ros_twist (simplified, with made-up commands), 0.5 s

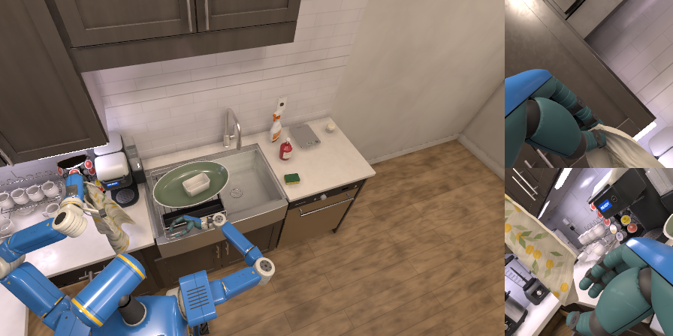R 444 -152 1132, -49 86 -9, 87 50 0, 30, tips 15 24 124, 21 69 125, 4 69 125. L 478 116 1560, 70 6 -71, -71 -6 -70, 0, tips 16 -38 124, 22 -53 126, 6 -52 126. Base. Camera -307 -251 2475, 61 -21 -77, -26 -96 7

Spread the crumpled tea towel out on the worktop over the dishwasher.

right_twist: {linear: {x: 0.000, y: 0.000, z: 0.000}, angular: {x: 0.00, y: 0.00, z: 0.00}}
right_gripper: {position: 0.030}
right_thumb: {thumb_x: 0.000, thumb_y: 0.000, thumb_z: 0.000}
right_index: {index_x: 0.000, index_y: 0.000, index_z: 0.000}
right_middle: {middle_x: 0.000, middle_y: 0.000, middle_z: 0.000}
left_twist: {linear: {x: 0.000, y: 0.000, z: 0.000}, angular: {x: 0.00, y: 0.00, z: 0.00}}
left_gripper: {position: 0.000}
left_thumb: {thumb_x: 0.000, thumb_y: 0.000, thumb_z: 0.000}
left_index: {index_x: 0.000, index_y: 0.000, index_z: 0.000}
left_middle: {middle_x: 0.000, middle_y: 0.000, middle_z: 0.000}
cmd_vel: {linear: {x: 0.000, y: 0.000}, angular: {z: 0.000}}
